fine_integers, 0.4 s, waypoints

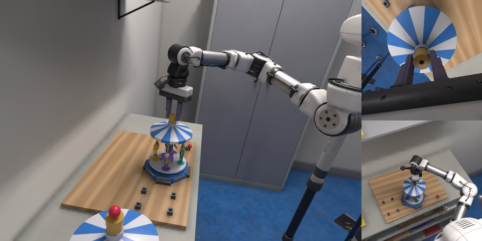R 759 -76 265, 0 0 -100, 92 -39 0, 30. Base. Camera 681 696 611, 6 -91 -42, -99 -12 12
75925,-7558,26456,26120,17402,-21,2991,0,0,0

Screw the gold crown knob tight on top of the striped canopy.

75910,-7555,26460,31127,3791,82,2510,-2,-2,-1
